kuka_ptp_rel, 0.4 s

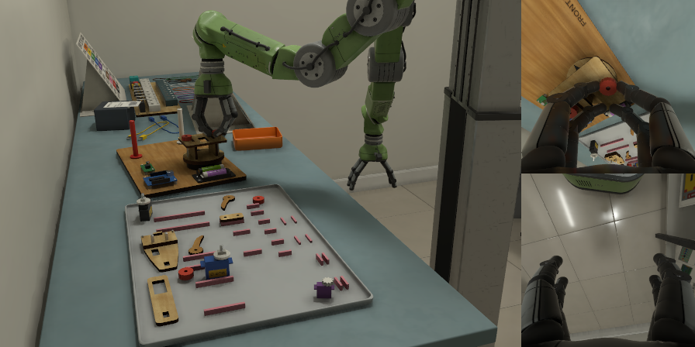R joints 92 -14 25 45 162 66 62, 71 -458 601, 0 0 -100, 99 13 0, 126, tips 18 -74 147, 18 74 147, -18 74 147, -18 -74 147. L joints -29 31 4 73 118 143 140, 535 -28 925, 1 11 -99, -98 19 1, 20, tips 19 18 146, 18 -18 146, -18 -9 144, -18 10 144. Torso joints 789. Base. Camera 314 1284 1314, 8 -93 -36, -100 -7 -3

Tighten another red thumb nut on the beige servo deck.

L: PTP_REL {A1 -0.01, A2 -3.25, A3 3.54, A4 0.50, A5 6.34, A6 -7.76, A7 -42.95}
L: GRIP(5.2)
L: SET_thumb({thumb_x -0.7, thumb_y -4.8, thumb_z -0.8})
L: SET_index({index_x 0.0, index_y 6.4, index_z -2.5})
L: SET_middle({middle_x 0.0, middle_y 6.4, middle_z -2.1})
L: SET_ring({ring_x 0.0, ring_y -6.4, ring_z -2.1})
